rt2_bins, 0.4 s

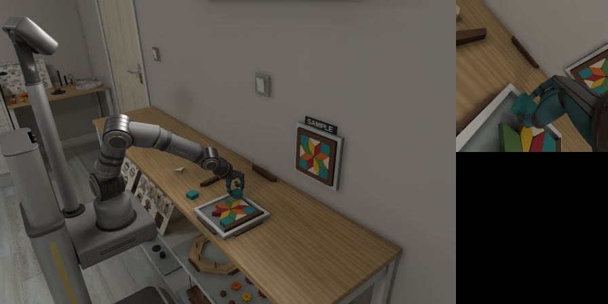R 477 -195 51, 4 -1 -100, 100 0 4, 23, tips 13 14 104, 13 62 105, 6 37 55. Base. Camera -152 -1101 764, 50 75 -44, 82 -57 -5

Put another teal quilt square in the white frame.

0 128 127 115 128 130 128 229 128 128 128 128 128 128 128 128 128 128 128 128
